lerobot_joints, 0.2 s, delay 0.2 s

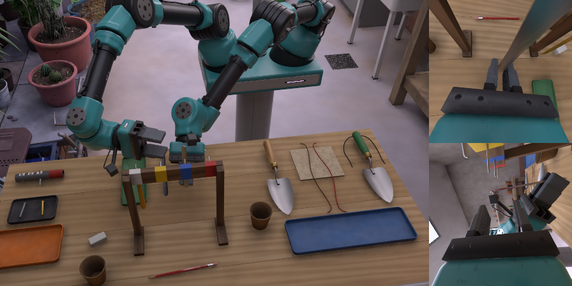R joints 29 45 63 71 88 -27, 698 -437 1036, 40 92 0, 0 0 -100, 45. L joints -42 77 67 -101 36 111, 733 -379 923, 81 -17 -57, -20 -98 1, 13. Camera 1489 -413 1784, -71 11 -69, 16 99 -1
{"right_j1.pos": 29.4, "right_j2.pos": 45.0, "right_j3.pos": 62.9, "right_j4.pos": 71.2, "right_j5.pos": 88.4, "right_j6.pos": -26.5, "right_grip.pos": 48, "left_j1.pos": -42.4, "left_j2.pos": 77.2, "left_j3.pos": 66.8, "left_j4.pos": -101.4, "left_j5.pos": 35.7, "left_j6.pos": 110.6, "left_grip.pos": 14}

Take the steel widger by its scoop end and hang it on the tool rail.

{"right_j1.pos": 29.4, "right_j2.pos": 45.0, "right_j3.pos": 62.9, "right_j4.pos": 71.2, "right_j5.pos": 88.4, "right_j6.pos": -26.5, "right_grip.pos": 48, "left_j1.pos": -41.8, "left_j2.pos": 79.3, "left_j3.pos": 62.9, "left_j4.pos": -99.3, "left_j5.pos": 35.0, "left_j6.pos": 107.6, "left_grip.pos": 0}
